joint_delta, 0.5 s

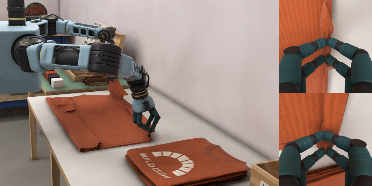R joints 100 55 -118 111 74 -61 60, 499 -232 53, 27 0 -96, 96 0 27, 0, tips 19 -7 128, 19 3 126, -19 8 129, -19 -8 128. L joints 98 56 -102 98 -92 78 42, 523 269 126, 14 0 -99, 99 0 14, 0, tips 19 10 128, 19 -5 127, -19 -7 128, -19 8 128. Torso joints 667. Base. Camera -96 -1505 599, 38 88 -28, 92 -39 3

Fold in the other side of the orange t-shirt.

R496439504390554520442500t500516491i500477485m500470480r500529481 L502500501501501502500500t500482490i500525484m500528482r500472482 T498 B464500499
